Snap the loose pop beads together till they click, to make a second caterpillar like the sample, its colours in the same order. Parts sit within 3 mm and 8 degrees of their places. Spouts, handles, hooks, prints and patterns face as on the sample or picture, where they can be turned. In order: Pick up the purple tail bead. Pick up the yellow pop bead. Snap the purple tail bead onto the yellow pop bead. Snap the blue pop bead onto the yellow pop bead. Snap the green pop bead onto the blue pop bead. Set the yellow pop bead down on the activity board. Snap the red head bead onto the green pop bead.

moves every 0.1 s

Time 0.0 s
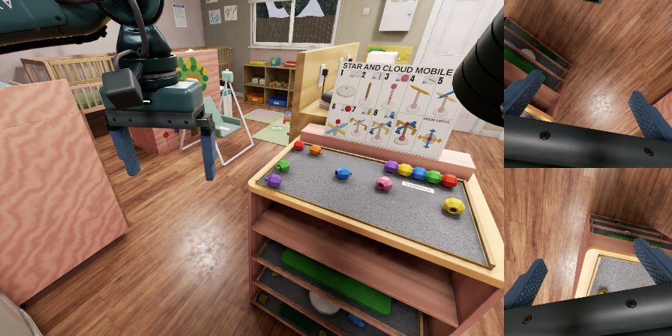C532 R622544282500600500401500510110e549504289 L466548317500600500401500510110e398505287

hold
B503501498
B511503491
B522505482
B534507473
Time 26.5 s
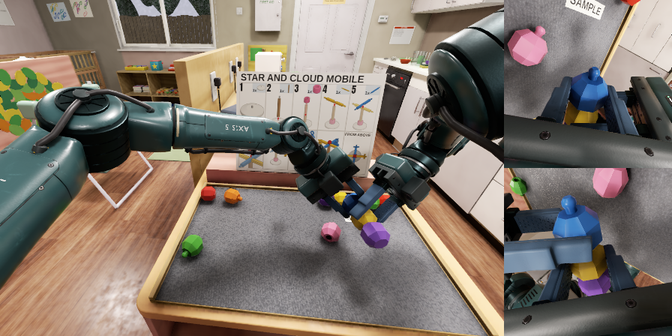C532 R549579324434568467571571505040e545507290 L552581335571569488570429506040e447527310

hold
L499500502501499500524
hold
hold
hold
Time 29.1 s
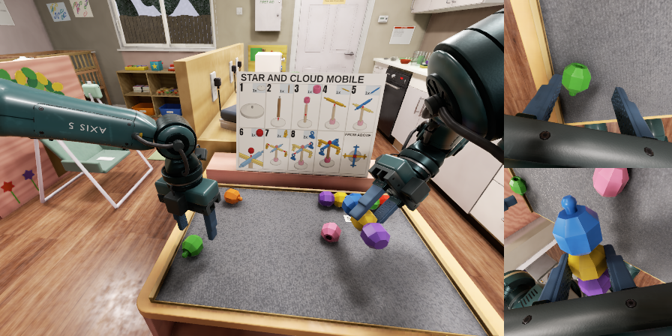C532 R549579324434568467571571505040e545507290 L468592328505600500592496462064e403512295

L484510498500503505500e493509500
L494506500e498505501
hold
hold
hold
L501501500
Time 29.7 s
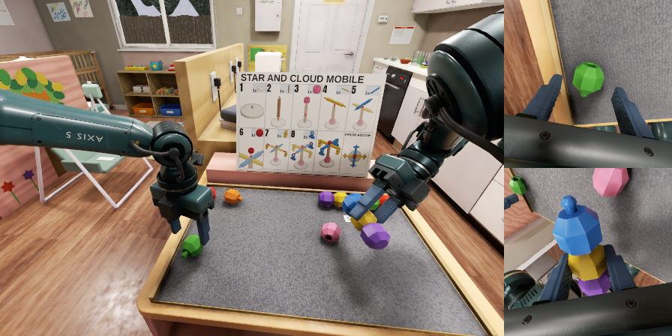C532 R549580324434568467571571505040e545507290 L463595328500600500591500459064e401515295

L500503500
L500505500
L500506500
L500506499
L500506499
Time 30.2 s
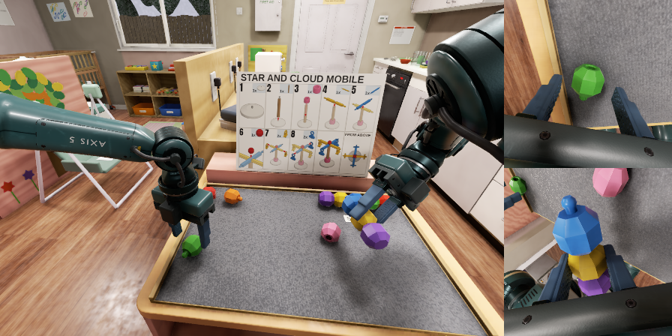C532 R549580324434568467571571505040e545507290 L463598328500600500591500459064e402515295

L500506500
L500506500
L500506500
L500506500
L500506500e498507502
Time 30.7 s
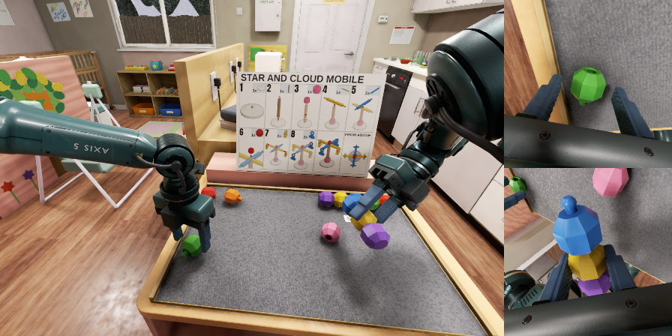C532 R549580324434568467571571505040e545507290 L463601328500600500591500459064e402517296

L500506500e498508502
L500506500e499506502
L500506500e500505502
L500506500e499505502
L500506500e498505501
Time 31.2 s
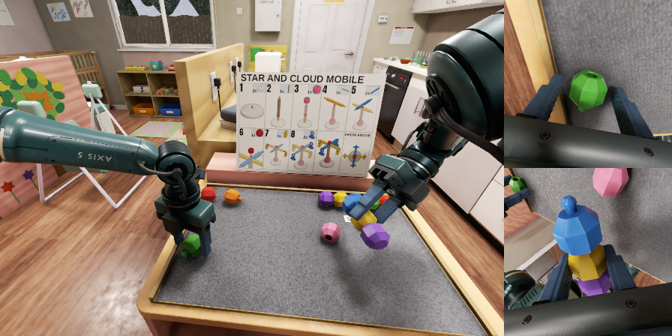C532 R549580324434568467571571505040e545507290 L463604328500600500591500459064e401520297

L500504500e499504501
L500502500
hold
hold
L500500500500501500462
hold
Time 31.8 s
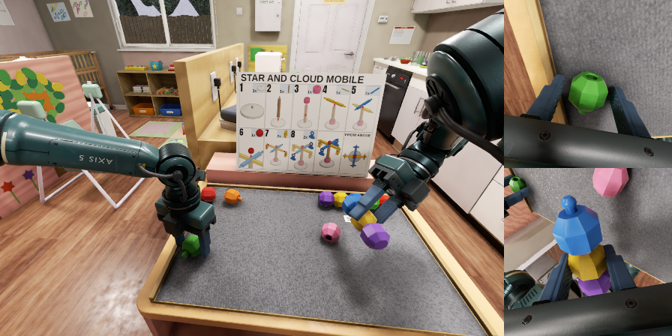C532 R549580324434568467571571505040e545507290 L463605328500600500591500459059e401521298

hold
hold
hold
hold
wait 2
L500494500
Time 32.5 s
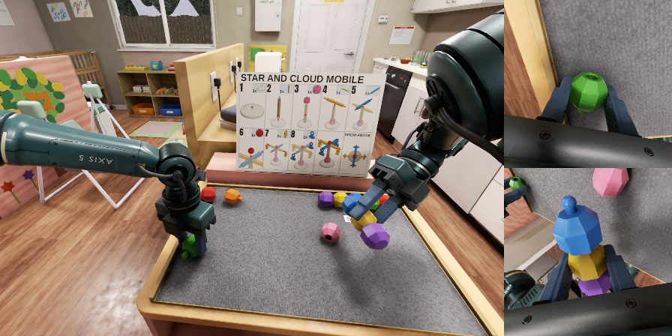C532 R549580324434568467571571505040e545507290 L463605328500600500591500458040e401521298

L501487500
L504477501501503499500
L508471502501507498500
L519470505501516495500
L529474508501525493500
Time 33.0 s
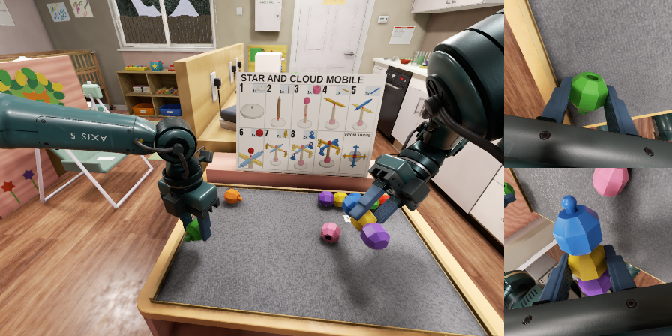C532 R549580324434568467571571505040e545507290 L469592329505600501583496444040e401518296

L541483511503534490500
L548491513506541488500
L553494515509546487500e522512516
L556494515511547486500e525513516
L558494515514548486500
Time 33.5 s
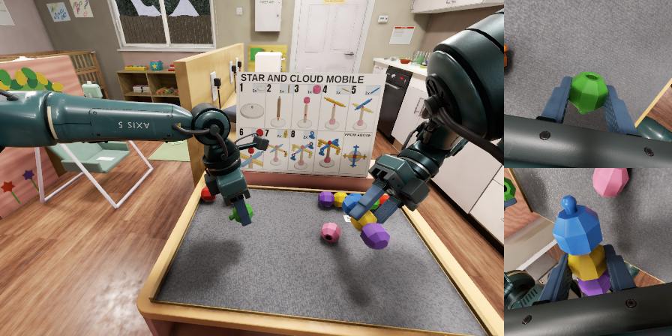C532 R549580324434568467571571505040e545507290 L495587337528596502520496402040e411522304

L557495515517548486500
L557495516520546486500
L557494516522545486500
L557494516525544486500
L557494516527543486500
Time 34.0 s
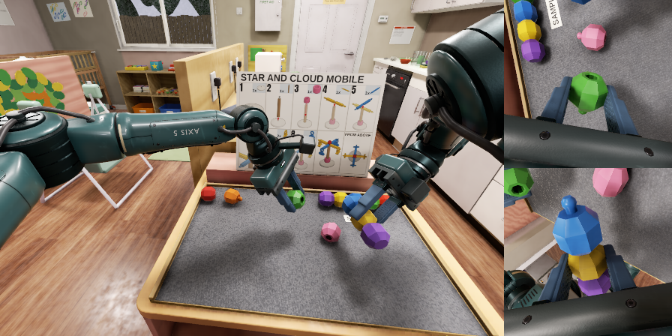C532 R549580324434568467571571505040e545507290 L522584344550587504451531418040e426534311

L555494515528540487500e535520507
L552494514528536488500
L545495512526530490500
L537497508522524492500
L525497504516517494500
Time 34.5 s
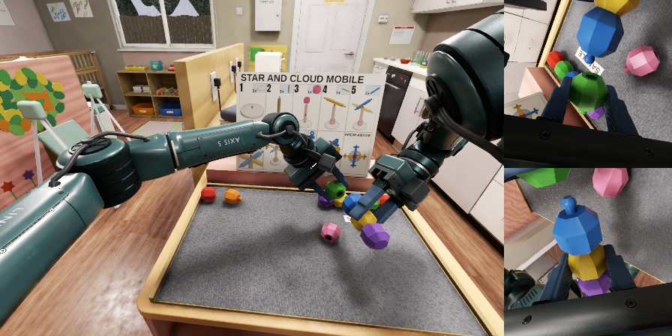C532 R549580324434568467571571505040e545507290 L548582351569573504429568484040e443544313

L514498500510510496500
L506499498505504498500
L502500497
hold
hold
hold
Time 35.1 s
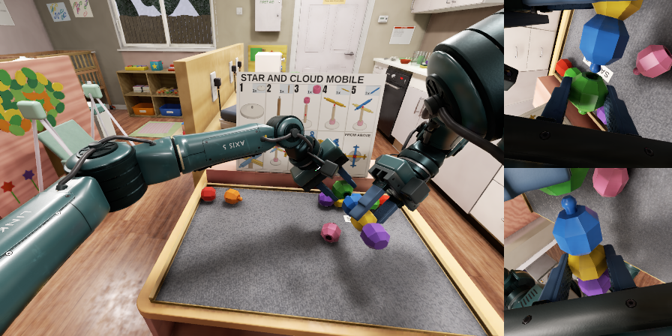C532 R549580324434568467571571505040e545507290 L550581350571571505430571493040e445546313

L499500497
L499501495
L500500493
L501500492499500500500
L501500491
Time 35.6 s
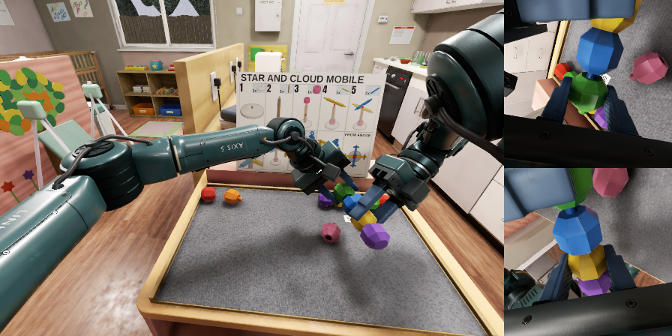C532 R549580324434568467571571505040e545507290 L550582347571571505430571492040e444545313

R500500502501500500500 L501500491
R500500504502501500500 L503501489499502500500
R499499507504501500500 L504502486498503500500
R499498510505502499500 L506502481497504501500
R498497513506502499500 L507502476496505501500
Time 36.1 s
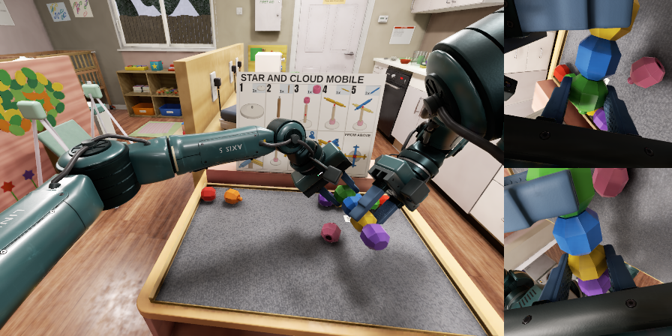C532 R549580324435568467571570506040e544507290 L550582345571571505430571492040e443545313

R499497514 L508503475495506501500
hold
hold
hold
R499498510504502501500 L507502483497504500500
R500498506503502501500 L504501490498502500500
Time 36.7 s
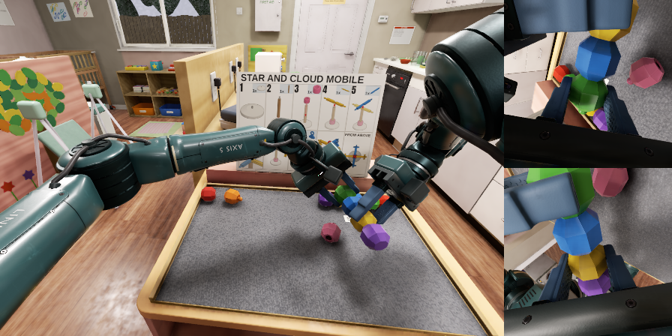C532 R549580324435568467571570505040e544507290 L550582345570571505429570493040e443545313

R500499503501501501500 L502500496499501499500
R500499500500501500500 L500499501499500499500
R500500500499501500500 L500499503500499499500
hold
L500499502500499500500
hold
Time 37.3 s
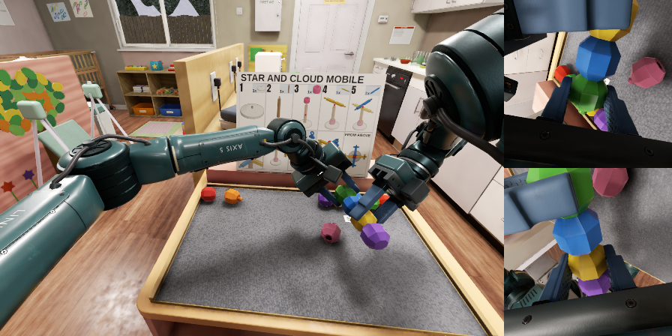C532 R549580324434568467571571505040e545507290 L551581345570571505430571493040e443545313

hold
L499500502500499500524
hold
hold
hold
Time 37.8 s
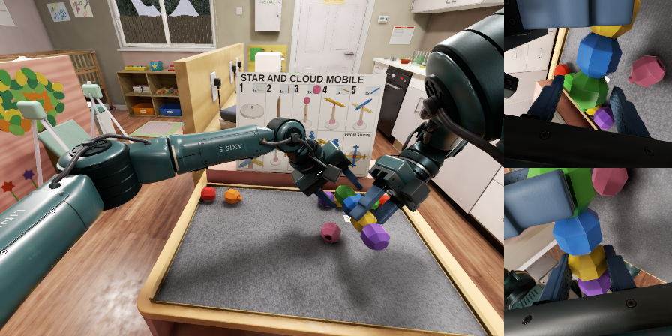C532 R549580324434568467571571504040e545507290 L550581346570571505430571492063e443545313

hold
hold
L500499500
L497496499
L492493499
L484489501498498501500
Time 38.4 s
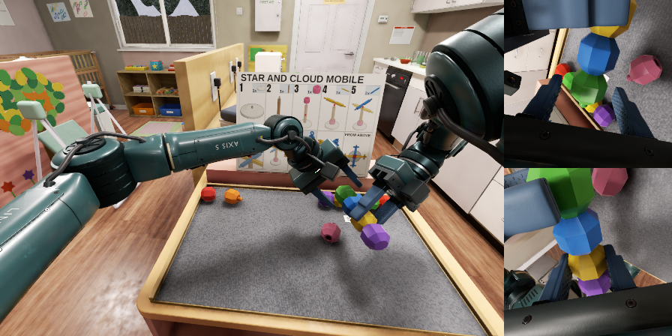C532 R549580324434568467571571504040e544507290 L549580345570571505430571492064e442544313

L475486503496496502500
L462488507492492506500
L451494512487486509500e474482497
L443503518483480513500
L441510521482477515500
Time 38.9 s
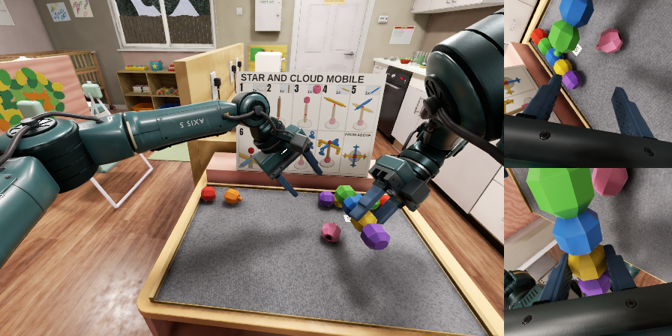C532 R549580324434568467571571504040e545507290 L525576351558582505426555461064e430537312

L440514523482474516500
L439515523483472517500
L438515523485470517500
L438514523487470517500
L439515523489469518500
